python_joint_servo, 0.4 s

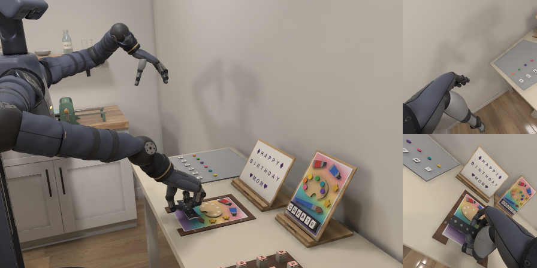R joints 36 90 -59 113 56 -34 38, 466 -436 18, 3 0 -100, 100 4 3, 11, tips 18 29 107, 17 66 107, 7 45 63, -10 43 56, -22 42 51. L joints 98 49 -71 120 72 -96 67, 498 168 280, 0 0 -100, -100 0 0, 96, tips 15 12 123, 21 -106 124, 4 -106 125, -13 -107 122, -28 -104 102. Torso joints 634. Camera 254 -1282 495, 28 91 -29, 95 -30 -4
right.servo_j([0.624, 1.576, -1.035, 1.965, 0.984, -0.595, 0.658])
right.gripper.move(0.011)
right.move_thumb(0.018, 0.029, 0.107)
right.move_index(0.017, 0.066, 0.107)
right.move_middle(0.007, 0.045, 0.063)
right.move_ring(-0.010, 0.043, 0.056)
right.move_little(-0.022, 0.042, 0.051)
left.servo_j([1.704, 0.849, -1.241, 2.093, 1.250, -1.676, 1.172])
left.gripper.move(0.096)
left.move_thumb(0.015, 0.012, 0.123)
left.move_index(0.021, -0.106, 0.124)
left.move_middle(0.004, -0.106, 0.125)
left.move_ring(-0.013, -0.107, 0.122)
left.move_little(-0.028, -0.104, 0.102)
torso.move(0.634)

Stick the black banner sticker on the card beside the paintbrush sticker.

right.servo_j([0.592, 1.594, -1.064, 1.950, 0.958, -0.530, 0.672])
right.gripper.move(0.000)
right.move_thumb(0.018, 0.035, 0.104)
right.move_index(0.018, 0.061, 0.105)
right.move_middle(0.007, 0.045, 0.064)
right.move_ring(-0.010, 0.042, 0.056)
right.move_little(-0.021, 0.042, 0.051)
